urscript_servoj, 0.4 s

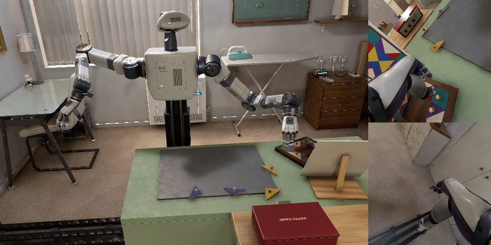R joints 67 119 -84 135 -130 55 -106, 320 -519 1021, 0 0 -100, 77 -64 0, 96, tips 15 -12 123, 21 106 124, 4 106 125, -13 107 122, -28 104 102. L joints -17 41 46 98 67 -84 -40, 367 578 923, -2 1 -100, -97 26 2, 12, tips 15 -27 124, 15 -66 126, 6 -44 74, -10 -40 66, -22 -39 59. Torso joints 757. Base. Camera 1745 164 1684, -91 -6 -42, -4 100 -4
servoj([1.1618, 2.0837, -1.4715, 2.3544, -2.2701, 0.9619, -1.8531]) # right
rq_move(0) # right
set_thumb([0.015, -0.012, 0.123]) # right
set_index([0.021, 0.106, 0.124]) # right
set_middle([0.004, 0.106, 0.125]) # right
set_ring([-0.013, 0.107, 0.122]) # right
set_little([-0.028, 0.104, 0.102]) # right
servoj([-0.2883, 0.7227, 0.8088, 1.7112, 1.1753, -1.4647, -0.6992]) # left
rq_move(222) # left
set_thumb([0.015, -0.027, 0.124]) # left
set_index([0.015, -0.066, 0.126]) # left
set_middle([0.006, -0.044, 0.074]) # left
set_ring([-0.010, -0.040, 0.066]) # left
set_little([-0.022, -0.039, 0.059]) # left
set_torso([0.757])
set_base([0.000, 0.000, 0.0000])

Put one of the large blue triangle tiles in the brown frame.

servoj([1.1618, 2.0836, -1.4718, 2.3537, -2.2696, 0.9608, -1.8534]) # right
servoj([-0.2013, 0.6442, 0.5740, 1.9535, 0.9270, -1.4205, -0.2998]) # left
set_thumb([0.015, -0.028, 0.124]) # left
set_ring([-0.010, -0.041, 0.066]) # left
set_little([-0.021, -0.039, 0.059]) # left
set_base([0.000, 0.000, 0.0003])
